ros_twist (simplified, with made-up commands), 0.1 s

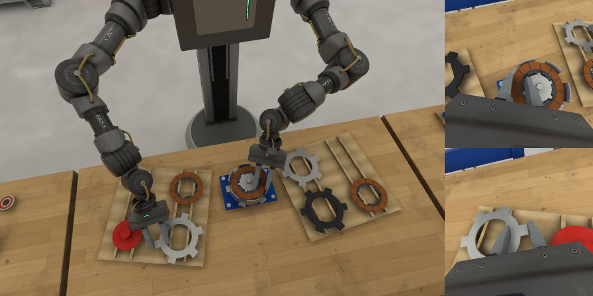R 785 -343 35, 73 9 -67, 11 -99 -1, 37. L 683 5 84, 64 -28 -72, -51 -85 -13, 26. Base. Camera 939 -155 833, -48 7 -87, 19 98 -2

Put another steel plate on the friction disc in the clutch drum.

right_twist: {linear: {x: 0.000, y: 0.000, z: 0.000}, angular: {x: 0.00, y: 0.00, z: 0.00}}
right_gripper: {position: 0.037}
left_twist: {linear: {x: 0.000, y: -0.001, z: 0.000}, angular: {x: 0.03, y: -0.04, z: 0.04}}
left_gripper: {position: 0.000}
cmd_vel: {linear: {x: 0.000, y: 0.000}, angular: {z: 0.00}}
